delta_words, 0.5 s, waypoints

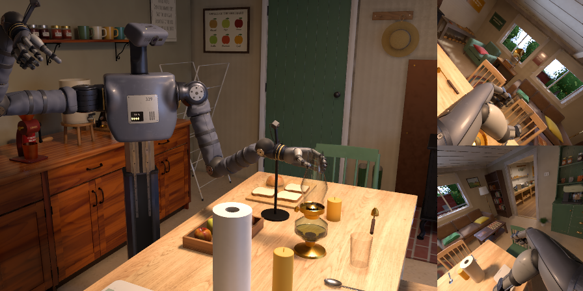R -496 56 1252, 76 64 -12, -10 -6 -99, 96, tips 15 -12 123, 21 106 124, 4 106 125, -13 107 122, -28 104 102. L 337 415 1397, 32 17 -93, -94 0 -33, 46, tips 15 -12 124, 20 -72 125, 4 -73 125, -12 -77 121, -27 -78 109. Camera 746, 0 24 97, 100 0 0

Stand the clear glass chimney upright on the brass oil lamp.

R right 0 L left 3 down 8 away 1 close 15t501476496i500513497m500507498r499502500l500501500
